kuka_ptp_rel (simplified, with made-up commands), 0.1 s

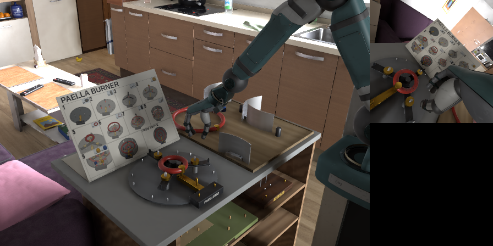R joints 77 21 124 -2 0, 188 -488 161, 0 0 -100, 22 -97 0, 28, tips 16 25 125, 24 70 126, 6 67 125. Torso joints 653. Base. Camera 962 234 751, -62 -63 -46, -71 70 1

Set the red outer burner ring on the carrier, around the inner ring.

GRIP(53.4)
SET_thumb({thumb_x 0.4, thumb_y -12.1, thumb_z -0.7})
SET_index({index_x -1.2, index_y 11.9, index_z -1.1})
SET_middle({middle_x -0.2, middle_y -7.0, middle_z -16.5})
